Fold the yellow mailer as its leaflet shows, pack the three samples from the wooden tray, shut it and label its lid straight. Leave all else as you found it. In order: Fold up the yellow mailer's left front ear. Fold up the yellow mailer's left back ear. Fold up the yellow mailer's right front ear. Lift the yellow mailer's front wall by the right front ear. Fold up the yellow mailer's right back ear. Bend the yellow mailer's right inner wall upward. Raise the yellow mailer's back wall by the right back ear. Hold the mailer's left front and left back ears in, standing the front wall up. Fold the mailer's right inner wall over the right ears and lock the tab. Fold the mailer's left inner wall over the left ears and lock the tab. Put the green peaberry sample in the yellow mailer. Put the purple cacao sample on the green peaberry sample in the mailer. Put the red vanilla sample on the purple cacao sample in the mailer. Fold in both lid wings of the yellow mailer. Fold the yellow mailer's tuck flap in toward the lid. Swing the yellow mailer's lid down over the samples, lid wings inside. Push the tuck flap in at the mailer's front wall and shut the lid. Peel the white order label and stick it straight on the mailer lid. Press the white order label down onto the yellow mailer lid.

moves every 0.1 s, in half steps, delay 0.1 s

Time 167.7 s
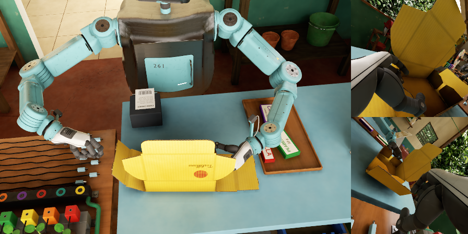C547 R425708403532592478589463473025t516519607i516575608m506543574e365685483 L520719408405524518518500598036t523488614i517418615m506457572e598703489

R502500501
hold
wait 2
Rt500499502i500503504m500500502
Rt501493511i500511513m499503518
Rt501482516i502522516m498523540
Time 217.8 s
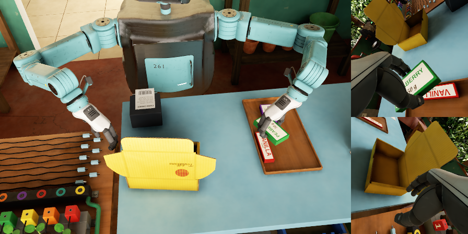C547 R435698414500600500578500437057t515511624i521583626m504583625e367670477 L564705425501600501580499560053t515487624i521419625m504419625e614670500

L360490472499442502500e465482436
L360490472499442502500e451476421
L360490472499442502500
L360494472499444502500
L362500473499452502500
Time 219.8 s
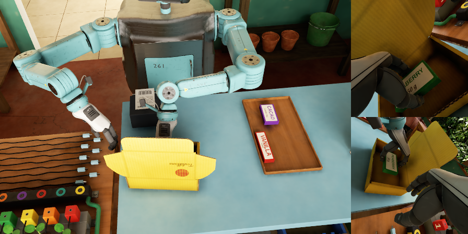C547 R435698414500600500578500437057t515511624i521583626m504583625e367670477 L481722410500600500508500600053t515487624i522419625m504419625e553670457

L501558498
L500538500
L500520500
hold
hold
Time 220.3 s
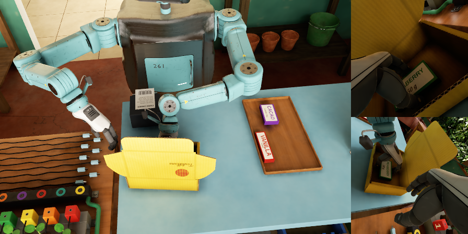C547 R435698414500600500578500437057t515511624i521583626m504583625e367670477 L481731410500600500508500600053t515487624i522419625m504419625e553675457

hold
Lt500495500i500504500m500502500
Lt501500500i500501500m500501500
Lt500501500i500499500m500499500
Lt500501500i500498500m500498500
Lt500501500i500497500m500497500
Lt500502500i500497500m500497500
Lt500505500i500495500m500496500
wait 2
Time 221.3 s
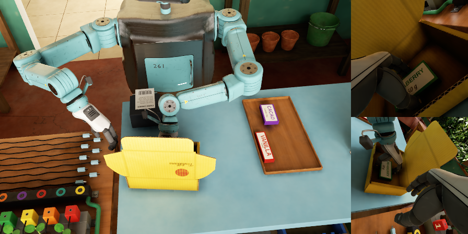C547 R435698414500600500578500437057t515511624i521583626m504583625e367670477 L481731410500600500508500600064t516492625i522413625m504414625e553675457

Lm500499500
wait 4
L500488500t499502500i499498500m500498500
L500470500
L500450500i500498500m500497500
L500436500t500501500
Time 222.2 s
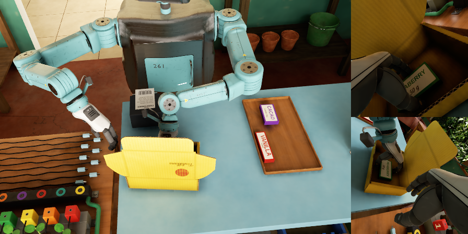C547 R435698414500600500578500437057t515511624i521583626m504583625e367670477 L481727410500600500508500600070t515496625i521411625m504411625e554673457

L500428500t500501500i500499500e500458500
L500426500e502454501
L525434513500508500500
L568450536500524500500
L601462555500536500500t500501500
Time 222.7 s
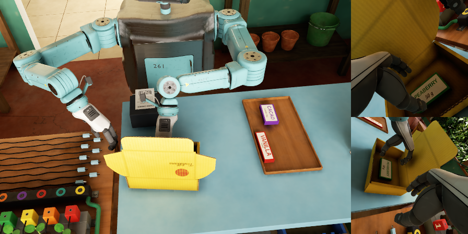C547 R435698414500600500578500437057t515511624i521583626m504583625e367670477 L485709412500600500512500599072t515497625i521410625m504409625e562664459

L612468560500540500500
L611476562501542498500e634496566
L612482563503544500500e627500581
L613488566503546500500i500499500m500499500e622508594
L614498567503548500500e611516606
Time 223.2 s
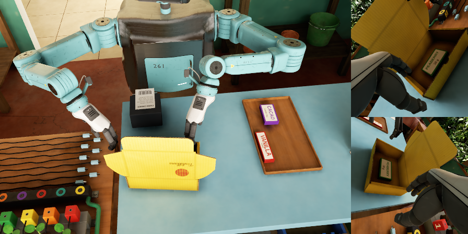C547 R435698414500600500578500437057t515511624i521583626m504583625e367670477 L514702427500600499548501588073t515497625i521409625m504409625e597664477

L612504567503550500500
L612504567502550501500
L612506567500550500500t500501500
L612506567501552498500
L612506567503552500500
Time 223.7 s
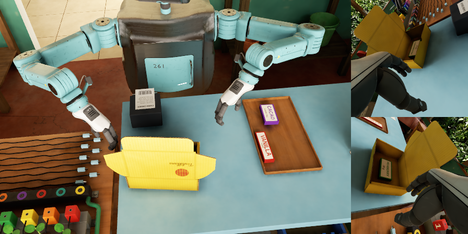C547 R435698414500600500578500437057t515511624i521583626m504583625e367670477 L543702445500600499581501558074t515498625i521409625m504409625e617668508

L613506566503552500500
L613508566503550500500i500499500m500499500
L612508567501550498500
L602522560500546500500
L583548549503538500500
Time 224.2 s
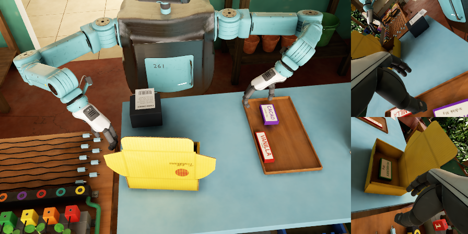C547 R435698414500600500578500437057t515511624i521583626m504583625e367670477 L572704462500600499599500517075t515498625i521408625m504408625e621668530

L554552531503524500500
L524530515501512498500
hold
hold
hold
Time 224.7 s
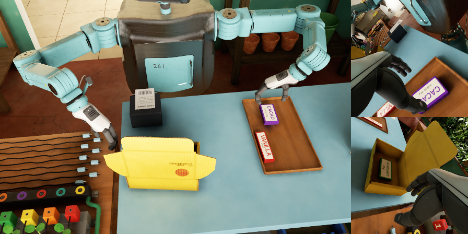C547 R435698414500600500578500437057t515511624i521583626m504583625e367670477 L582712468500600500600500501075t515498625i521408625m504408625e621668533

L501534498t500498500i500502500m500502500
L501566498t500497500m500501500
L502576501t500499500i500502500m500502500
L502564501t500496500i500505500m500505500
L500550500
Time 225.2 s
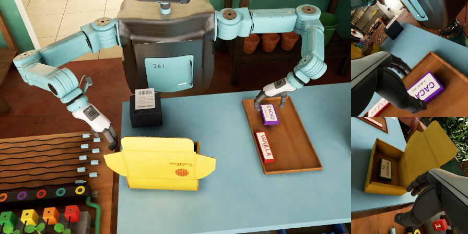C547 R435698414500600500578500437057t515511624i521583626m504583625e367670477 L582724468500600500600500501071t515496625i521410625m504410625e621669533

L500536500t500496500
L500518500t500497500i500503500
Lt500499500i500501500
Lt500498500i500502500m500502500
L500500500i500503500m500503500
Lt500496500i500505500m500505500
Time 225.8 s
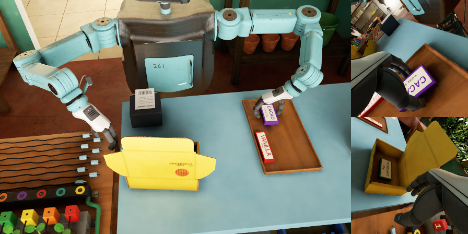C547 R435698414500600500578500437057t515511624i521583626m504583625e367670477 L582730468500600500600500501061t515492625i521416625m504415625e621670532

Lt500496500i500505500m500505500
L500498500t500501500i500505500m500505500
Lt500499500i500501500m500501500
Lt500495500i500502500
L500500500t500490499i500505499m500501499
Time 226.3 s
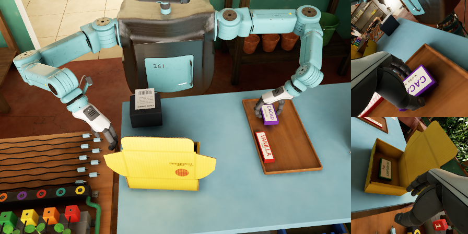C547 R435698414500600500578500437057t515511624i521583626m504583625e367670477 L582730468500600500600500501054t515490625i521421625m504420625e621670532

Lt501490499i500506499m500502499
Lt501489499i500508499m500504500
Li500509499m500505500
hold
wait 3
L500458500
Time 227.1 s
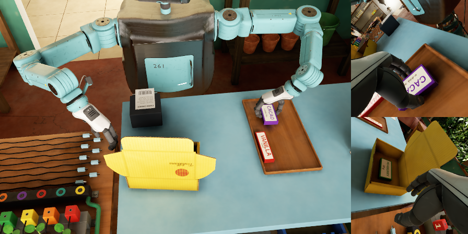C547 R435698414500600500578500437057t515511624i521583626m504583625e367670477 L582730468500600500600500501050t515487624i521422625m504422625e621670532

L497414498500498500500
L484394491500492500500
L465402480500482500500
L433428460502466501500
L406456443502450501500
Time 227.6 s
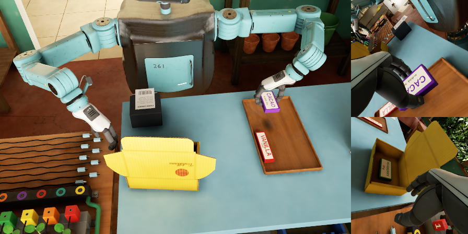C547 R435697414500600500578500437057t515511624i521583626m504583625e367670477 L574708463500600500599500515050t515487624i521422625m504422625e621669530

L392478435500442500500e498500434
L387488431500440500500
L385490430499440502500
L382492431499438502500
L382490431497438500500
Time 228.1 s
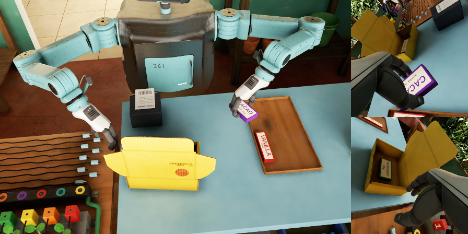C547 R435698414500600500578500437057t515511624i521583626m504583625e367670477 L545703446501600501577499564050t515487624i521422625m504422625e617668506

L382490431497440500500e434480369
L383494429497440500500e415478368
L385496430497442500500e396476374
L384504432497450500500e384484388
L384512432497458500500e370488403
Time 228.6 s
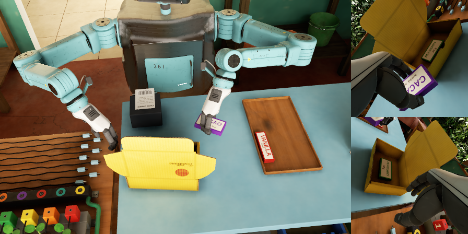C547 R435698414500600500578500437057t515511624i521583626m504583625e367670477 L514702428500600501536499593050t515487624i521422625m504422625e593663473

L383522434500466500500e364498418
L384530435498472499500e364504435
L386534436498474499500e361512450
L393532441497478500500e370512466
L432522464497486500500
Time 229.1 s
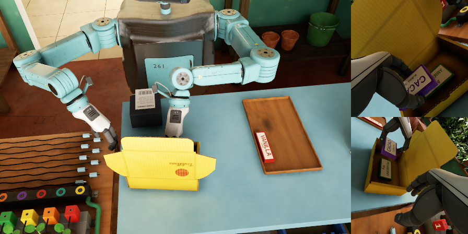C547 R435698414500600500578500437057t515511624i521583626m504583625e367670477 L484708412500600501510499599050t515487624i521422625m504422625e557664458

L476510485
hold
hold
hold
L500500500
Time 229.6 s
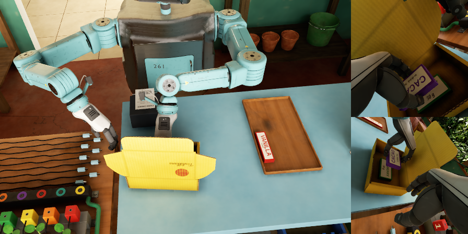C547 R435698414500600500578500437057t515511624i521583626m504583625e367670477 L481710410500600500508500600050t515487624i521422625m504422625e554665457

L500504500
L500532500
L500560500
L500566500
L500554500
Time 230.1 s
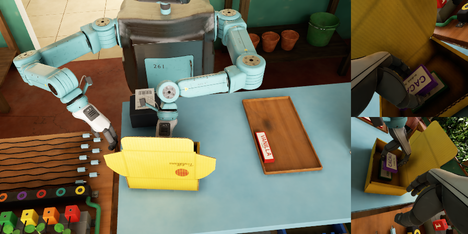C547 R435698414500600500578500437057t515511624i521583626m504583625e367670477 L481719410500600500508500600050t515487624i521422625m504422625e554670457

L500540500
L500528500
L500516500
hold
hold
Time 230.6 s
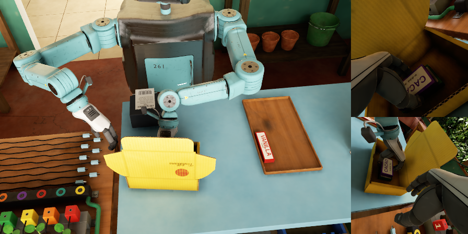C547 R435698414500600500578500437057t515511624i521583626m504583625e367670477 L481726410500600500508501600050t515487624i521422625m504422625e554674457

hold
Lt500494500i500504500m500502500
Lt500499500i500500501m500500501
Lt500501500i500499500m500499500
Lt500502500i500499500m500498500
Lt500502500i500498499m500498499
Lt500503500i500497500m500497500
Lt500504500i500494500m500494500
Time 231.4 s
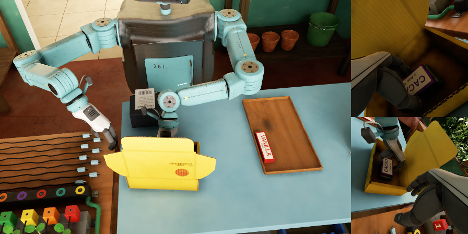C547 R435698414500600500578500437057t515511624i521583626m504583625e367670477 L481726410500600500508500600056t515490625i521419625m504419625e554674457

Lt500503500
Lt500501500
hold
Li500499500
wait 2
L500498500
L500486500t500502500i500498500m500498500
L500462500e500472500
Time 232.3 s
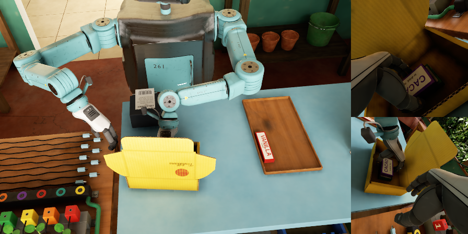C547 R435698414500600500578500437057t515511624i521583626m504583625e367670477 L481726410500600500508500600064t515493625i521414625m504414625e554674457

L500438500t500503500i500497500m500497500
L500420500t500502500
L528424505501510498500t500500499i499500500m501500500
L581442514501526498500t500499500i500501500m500501500
L621460523500536500500t500498500e640486538
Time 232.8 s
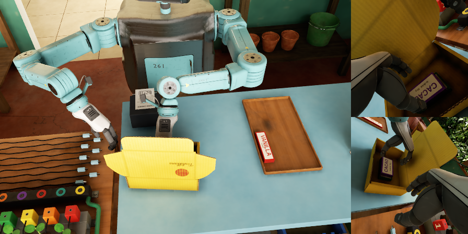C547 R435698414500600500578500437057t515511624i521583626m504583625e367670477 L485709410501600500513500599069t515495624i521411625m504411625e562665459

L635470525502542501500t500499500i500501500m500501500e647492556
L633474526502548501500t500498500i500501500
L635482528502554501500t500494500i500504500m500502500
L634492529500560500500t500499500i500501500m500501500
L630500529501564498500t500495500i500503500m500502500
